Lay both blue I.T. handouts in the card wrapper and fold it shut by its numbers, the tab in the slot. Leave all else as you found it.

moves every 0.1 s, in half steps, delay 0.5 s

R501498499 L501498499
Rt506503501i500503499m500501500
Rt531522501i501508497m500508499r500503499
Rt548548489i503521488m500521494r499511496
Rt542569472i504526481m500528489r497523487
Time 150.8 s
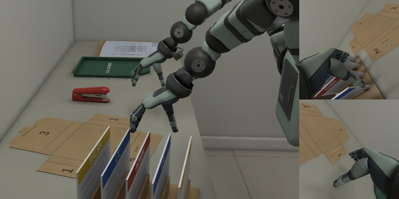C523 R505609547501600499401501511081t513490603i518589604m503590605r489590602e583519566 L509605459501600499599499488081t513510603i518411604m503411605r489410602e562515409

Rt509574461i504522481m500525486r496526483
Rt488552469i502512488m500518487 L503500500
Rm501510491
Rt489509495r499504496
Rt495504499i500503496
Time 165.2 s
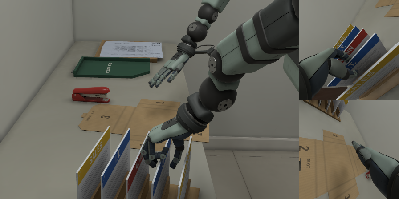C523 R528613556504600494415500448025t546587563i522620581m504629585r485622581e583507589 L513608424500600500598500479026t513480604i520442606m505442605r491466556e560513371

Lt500496500i500507500m500505500
Lt500496500i500505499m500505500
Lt500496500i500501499m500506500
Lt500495500
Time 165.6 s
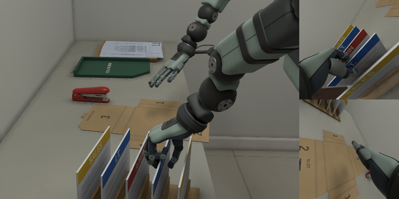C523 R528613556504600494415500448025t546587563i522620581m504629585r485622581e583507589 L513608424500600500598500479014t513476604i520450606m505448605r491466556e560513371

Lt500495500m500500499
Lt500498499i499503499m500504498
L504500499t501491497i498508498m499508496r500500498
Lt501484493i497512496m498513494
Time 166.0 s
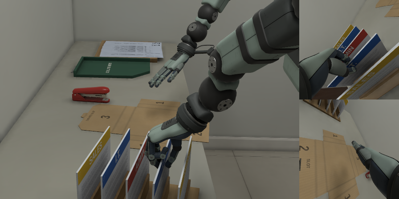C523 R528613556504600494415500448025t546587563i522620581m504629585r485622581e583507589 L513608424500600500598501479004t513471604i520455606m505454606r491466556e560513371

Lt502481491i497512495m498513493r500500497
L504488499
L506472497r500500498
L504442499r500500498e525472497
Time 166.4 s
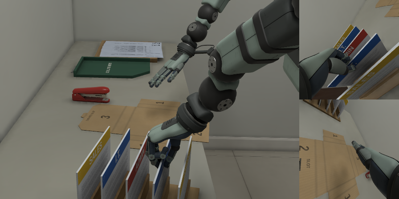C523 R528613556504600494415500448025t546587563i522620581m504629585r485622581e583507589 L513608424500600500598500479001t513468605i520454606m506454606r491466556e560513371

L504416501r500500498e538458496
L504402501
L504404501i499509496r500499498
L501404501e545462500
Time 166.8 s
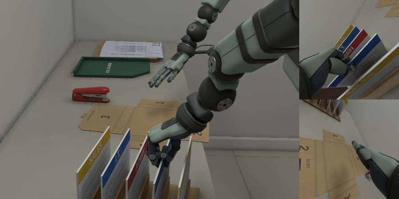C523 R528614556504600494415500448025t546587563i522620581m504629585r485622581e583507589 L513608424500600500598500479000t513467604i519456606m507456606r491466553e560512371

L500406500e538488490
L501412499r500499498e527504484
L503420497e516508487
L503446497e507504493
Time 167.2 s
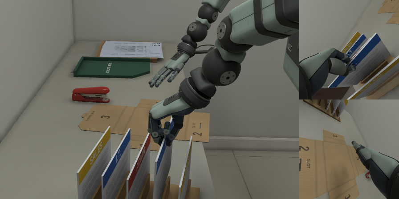C523 R528613556504600494415500448025t546587563i522620581m504629585r485622581e583507589 L513592424499600500598501479000t513468604i519457605m507457605r491466550e568504370

L503478500
L501494501
hold
hold
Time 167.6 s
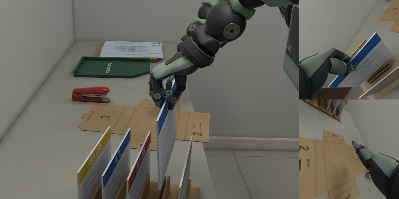C523 R528613556504600494415500448025t546587563i522620581m504629585r485622581e583508589 L513572424500600500598501479000t513468604i521457605m507457605r491465548e577501368

B500497501
B501490503
B503481505
B504471508
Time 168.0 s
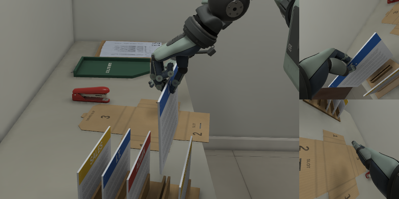C523 R528613556504600494415500448025t546587563i522620581m504629585r485622581e583507589 L513565424500600500598500480000t513468604i521457605m507457605r491465547e578501367

Lt503480491r500499500 B505462510
B506455512
B507449514
B507444516
